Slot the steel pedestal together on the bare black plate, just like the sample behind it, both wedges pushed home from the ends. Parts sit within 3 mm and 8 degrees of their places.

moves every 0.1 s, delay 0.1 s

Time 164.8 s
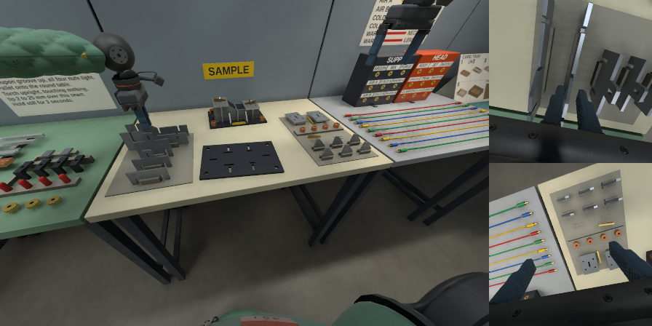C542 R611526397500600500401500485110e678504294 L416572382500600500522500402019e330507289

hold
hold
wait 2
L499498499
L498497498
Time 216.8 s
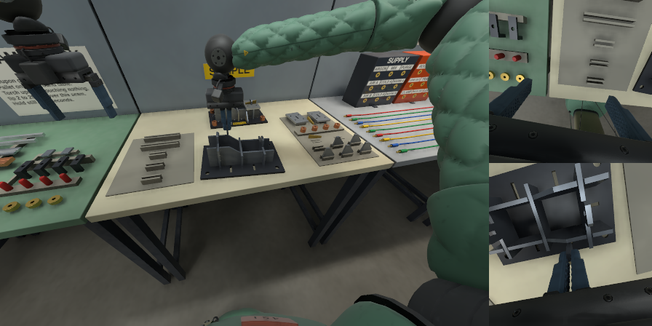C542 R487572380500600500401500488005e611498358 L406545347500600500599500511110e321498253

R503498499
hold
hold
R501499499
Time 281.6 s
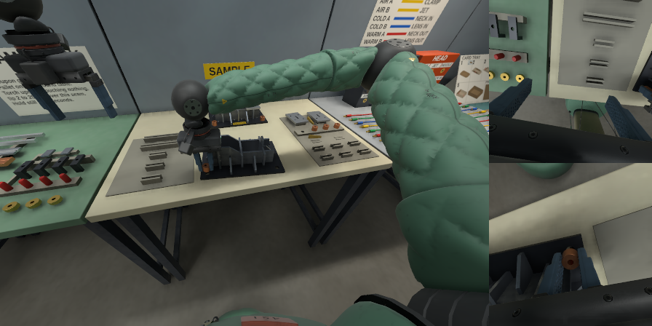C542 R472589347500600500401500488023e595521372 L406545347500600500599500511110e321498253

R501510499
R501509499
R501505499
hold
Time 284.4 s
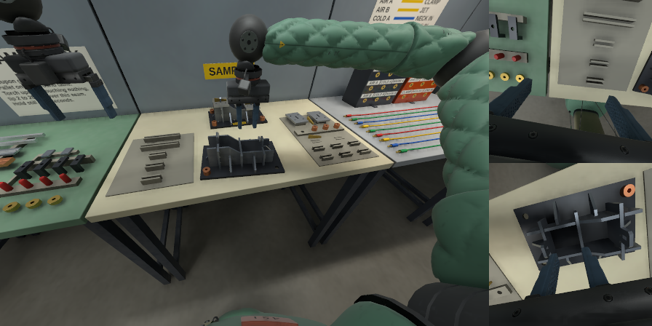C542 R507563369500600500401500488035e632517354 L406545347500600500599500511110e321498253

R547497527e532511480
R547496527e528509480
R548496528e527510480
R547496528e524511482
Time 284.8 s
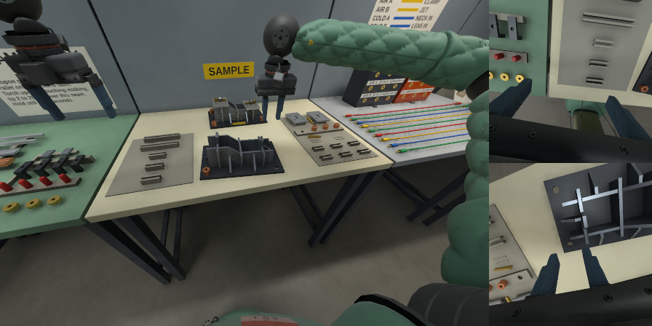C542 R527562381500600500401500488035e647522345 L405545347500600500599500511110e321498253

R548496528e523511482
R547497527e519510484
R546497527501500500503e516511486
R547496528e515509486
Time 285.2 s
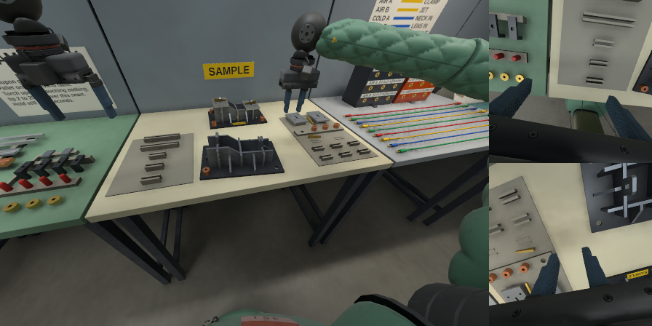C542 R547561393500600500401500488035e658526336 L405545347500600500599500511110e320498253

R548496528500500499500e512506488
R548498528
R545503526
R540516523
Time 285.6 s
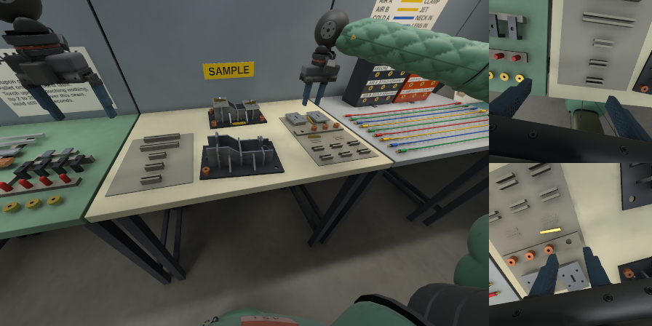C542 R567560405500600500401500488038e664529329 L405545347500600500599500511110e320498253

R530530518
R517543510e504514498
R506547503
R499539499
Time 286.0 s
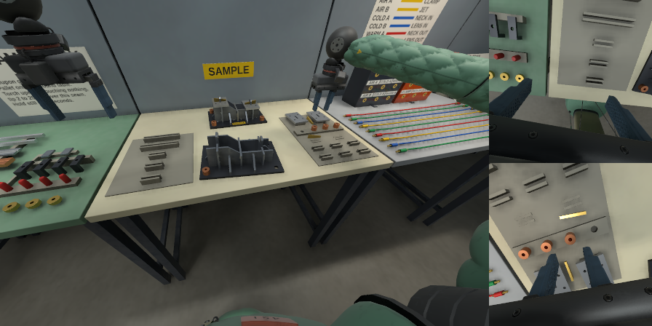C542 R580572413500600499401500488038e668535325 L405545347500600500599500511110e320498253

R499526498
R499512498
hold
hold
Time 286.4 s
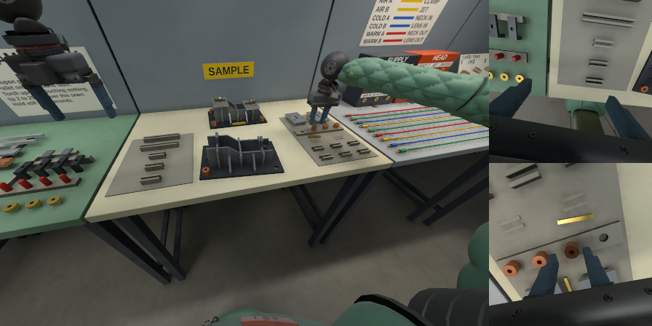C542 R580585413500600500401500488038e669539324 L405545347500600500599500511110e320498253

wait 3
R499498499
R498498499
hold
hold
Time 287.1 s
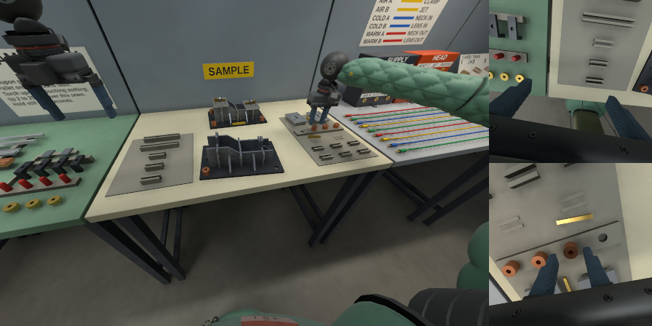C542 R580585413500600500401500488038e669539325 L405545347500600500599500511110e320498253

hold
R500505499
R500512499
R501516499
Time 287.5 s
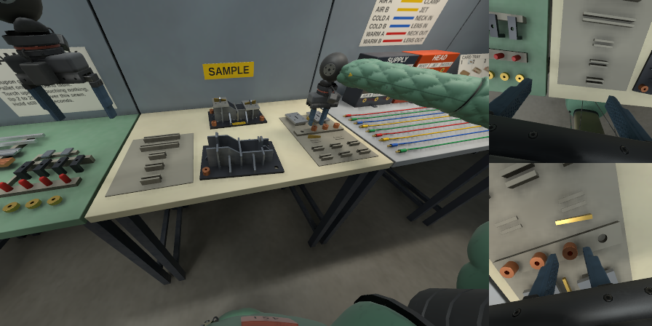C542 R580587413500600500401500488038e669539325 L405545347500600500599500511110e320498253

R501515499
R500509499
hold
hold
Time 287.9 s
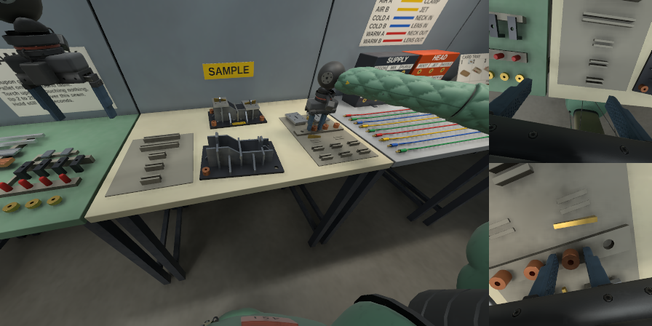C542 R580592413500600500401500488038e670542325 L405545347500600500599500511110e320498253

R500498499500500500462
hold
hold
hold
hold
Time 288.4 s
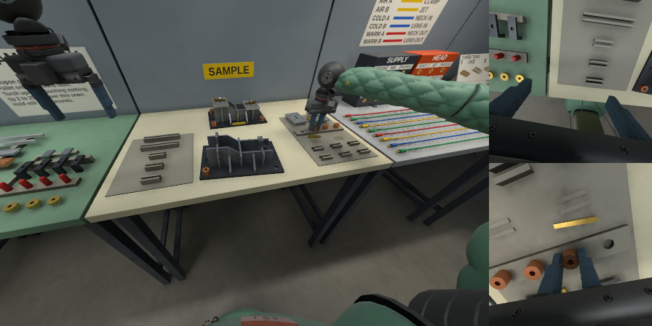C542 R580592413500600500401500488023e670542325 L405545347500600500599500511110e320498253

hold
R499488498
R496477497e495490505
R481472493
R463473489
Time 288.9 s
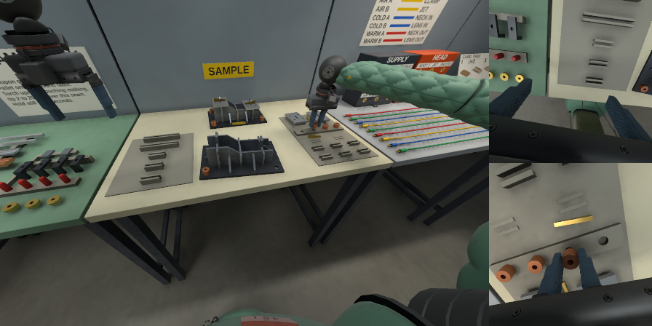C542 R578586413500600500401500488023e669539325 L405545347500600500599500511110e320498253

R451480486
R447487484e476491527
R446490483e473490528
R446490483e472490528
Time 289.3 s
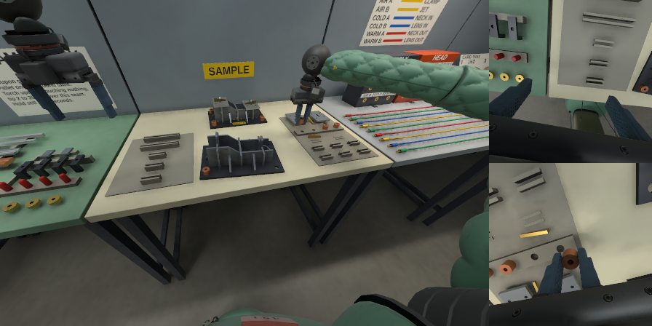C542 R558579407501600500401501488023e662535333 L405545347500600500599500511110e320498253

R447491484e469492529
R446491484e467491529
R446491483e464492529
R445490483e462492529
